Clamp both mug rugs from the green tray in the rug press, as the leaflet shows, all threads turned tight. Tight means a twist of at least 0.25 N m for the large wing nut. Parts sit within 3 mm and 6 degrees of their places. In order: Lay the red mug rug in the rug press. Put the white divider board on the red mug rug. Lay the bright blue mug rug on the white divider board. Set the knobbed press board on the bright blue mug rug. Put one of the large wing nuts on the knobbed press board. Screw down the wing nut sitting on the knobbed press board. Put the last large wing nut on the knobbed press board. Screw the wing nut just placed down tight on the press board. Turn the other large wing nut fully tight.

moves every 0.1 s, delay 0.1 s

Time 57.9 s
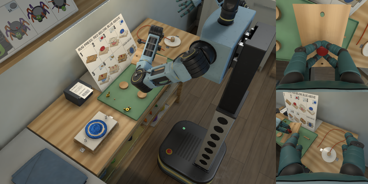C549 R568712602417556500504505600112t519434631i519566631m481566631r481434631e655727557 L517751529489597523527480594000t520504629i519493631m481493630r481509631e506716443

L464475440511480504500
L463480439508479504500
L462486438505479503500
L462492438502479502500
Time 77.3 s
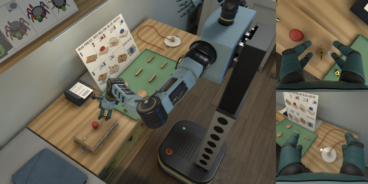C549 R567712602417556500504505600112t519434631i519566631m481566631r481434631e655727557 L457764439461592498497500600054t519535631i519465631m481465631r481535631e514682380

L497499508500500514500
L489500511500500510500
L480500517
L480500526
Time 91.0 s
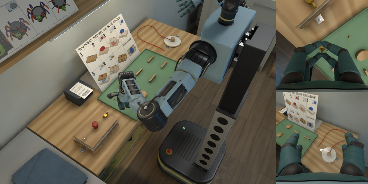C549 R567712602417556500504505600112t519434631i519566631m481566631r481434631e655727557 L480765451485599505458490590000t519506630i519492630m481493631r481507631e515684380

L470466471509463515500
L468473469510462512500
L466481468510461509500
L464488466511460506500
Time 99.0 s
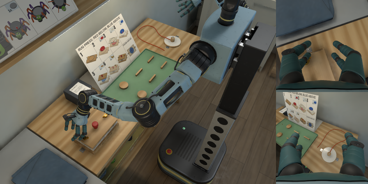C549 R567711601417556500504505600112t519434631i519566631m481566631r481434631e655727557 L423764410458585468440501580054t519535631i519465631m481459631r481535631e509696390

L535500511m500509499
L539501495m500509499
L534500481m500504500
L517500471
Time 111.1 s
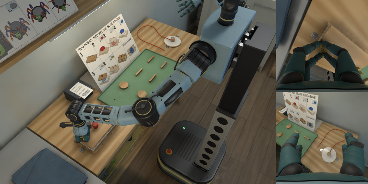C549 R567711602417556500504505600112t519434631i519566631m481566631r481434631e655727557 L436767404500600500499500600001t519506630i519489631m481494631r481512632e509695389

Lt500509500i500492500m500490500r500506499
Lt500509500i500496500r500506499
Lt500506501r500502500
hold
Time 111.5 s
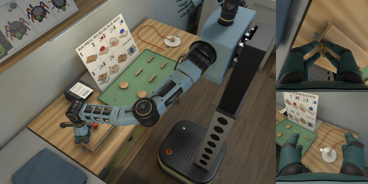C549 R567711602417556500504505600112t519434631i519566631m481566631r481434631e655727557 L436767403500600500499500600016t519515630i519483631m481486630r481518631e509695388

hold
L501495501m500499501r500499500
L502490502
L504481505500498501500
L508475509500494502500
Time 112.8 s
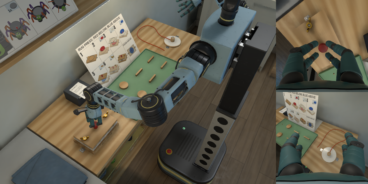C549 R568712602417556500504505600112t519434631i519566631m481566631r481434631e655727557 L449757423487599498448495585017t519517631i519483631m481483631r481517631e514680380

L526509541504467489500
L522511533503473490500
L515514522502482493500
L510516512
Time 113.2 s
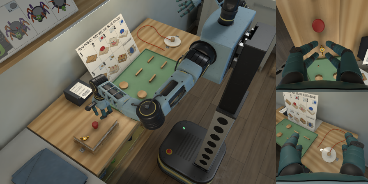C549 R567712602417556500504505600112t519434631i519566631m481566631r481434631e655727557 L457760436498600499422499562017t519517631i519483631m481483631r481517631e513693384

L505517505
L503517501
L501514500
L500510500
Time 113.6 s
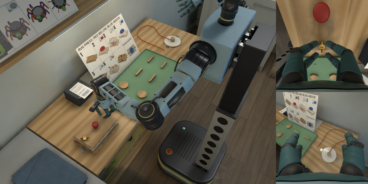C549 R567711602417556500504505600112t519434631i519566631m481566631r481434631e655727557 L459765438500600500418500558017t519517631i519483631m481483631r481517631e513696386

hold
L501502499
hold
hold
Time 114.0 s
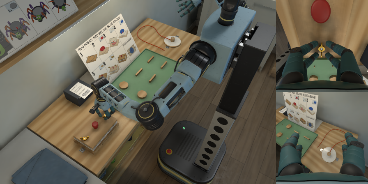C549 R567712602417556500504505600112t519434631i519566631m481566631r481434631e655727557 L459767438500600500418500558017t519517631i519483631m481483631r481517631e513697386

hold
hold
Lt500495500i500505500m500506500r500494500
hold
Lt500495500i500505500m500506500r500494500
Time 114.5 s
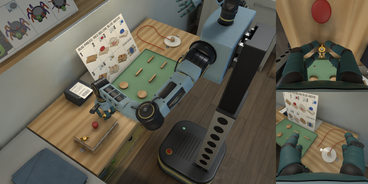C549 R567712602417556500504505600112t519434631i519566631m481566631r481434631e655727557 L459767438500600500418500558011t519513631i519486631m481487632r481513631e513697386

Lt500495500i500505500m500506500r500494500
Lt500495500i500505500m500506500r500494500
Lt500495500i500505500m500506500r500494500
L501499500500511500500t500500499i500505500m500501499r500499499
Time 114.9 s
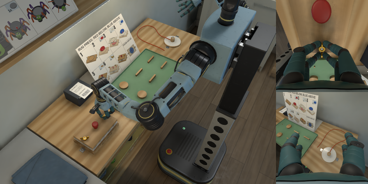C549 R567712602417556500504505600112t519434631i519566631m481566631r481434631e655727557 L459767438500600500418500558001t519509632i519491631m481491632r481508632e513697386

L501500500500532500500t500495498i500506498m500509496r500492497
L501500500500552500500t500487493i500517490m500520489r500480489
L500500500500565500500t500481490i500528482m500529482r500469481
L501500500500570500500t500483490i500533478m500528481r500465477
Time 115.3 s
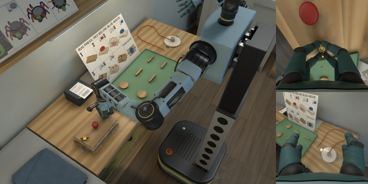C549 R567712602417556500504505600112t519434631i519566631m481566631r481434631e655727557 L459767438500600500450500587000t519504629i519490632m481496630r481510632e512696386

L501499500501572500500i500533478r500465476
L501499500501561500500i500532480r500466478
L501499500500540500500
hold
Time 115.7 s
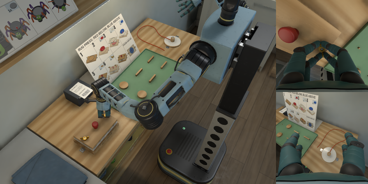C549 R567712602417556500504505600112t519434631i519566631m481566631r481434631e655727557 L459767438500600500514500599000t519503629i519489632m481496630r481510632e512694386

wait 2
Lt499486492m500526482r500465477
Lt500489494i500526485m500520487r500473484
Lt500496498i500509496m500507496r500490496
Lt500501500i500499500m500499500r500501500
Lt500503500i500497500m500497500r500503500
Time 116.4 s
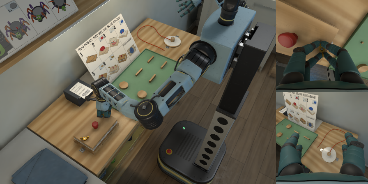C549 R567711602417556500504505600112t519434631i519566631m481566631r481434631e655727557 L459767438500600500520500598000t519504629i519487632m481495630r481512633e512694386

Lt500505500i500496500m500495500r500505500
Lt500511501i500494499m500489500r500507499
Lr500504499
Lt500506501i500499499
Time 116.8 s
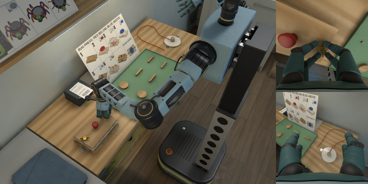C549 R567712602417556500504505600112t519434631i519566631m481566631r481434631e655727557 L459767438500600500521500598016t519514630i519482632m481486631r481518632e512694386

L501499499m500497500r500499499
L501497499t500501501i500502500
L501493499
L501486500500500501500
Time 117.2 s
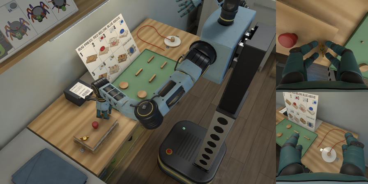C549 R567712602417556500504505600112t519434631i519566631m481566631r481434631e655727557 L459767438500600500521500598017t519516631i519483631m481483631r481517631e512694386

L503479500500500502500t500506500i500494500m500494500r500506500
L506473499501500505500t500518500i500482500m500482500r500518500
L510469498501500509500t500520500i500480500m500480500r500520500
L514466498501500513500m500485500
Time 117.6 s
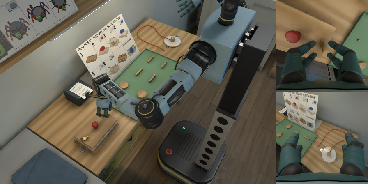C549 R567712602417556500504505600112t519434631i519566631m481566631r481434631e655727557 L460759438495600500520501598045t519531631i519470632m481470631r481530632e513687382

L517465499501500516500
L521465500501500518500
L522467500501501518500
L522470499501501517500
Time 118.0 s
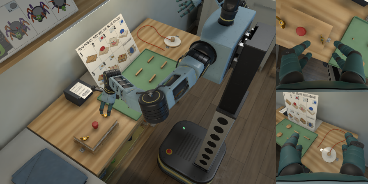C549 R567711602417556500504505600112t519434631i519566631m481566631r481434631e655727557 L465748438476597501520504598058t519537631i519463631m481463631r481537631e516665378

L520473499502501515500
L516479499502500511500e514458504
L511485499501500508500e510474503
L507492499
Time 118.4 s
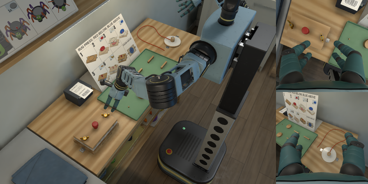C549 R568712602417556500504505600112t519434631i519566631m481566631r481434631e655727557 L470741437462593502520506598058t519537631i519463631m481463631r481537631e521650379

hold
hold
hold
hold
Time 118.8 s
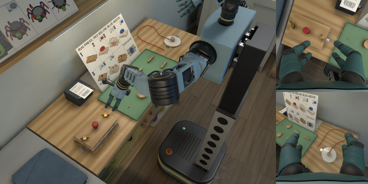C549 R567712602417556500504505600112t519434631i519566631m481566631r481434631e655727557 L470740437461592502520506598058t519537631i519463631m481463631r481537631e521649379

hold
hold
hold
hold
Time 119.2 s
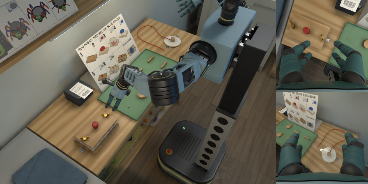C549 R567712602417556500504505600112t519434631i519566631m481566631r481434631e655727557 L470740437461592502520506598058t519537631i519463631m481463631r481537631e521649379

hold
hold
hold
hold
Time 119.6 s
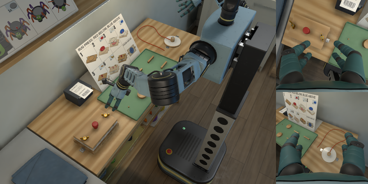C549 R567712602417556500504505600112t519434631i519566631m481566631r481434631e655727557 L470740437461592502520506598058t519537631i519463631m481463631r481537631e521649379

done
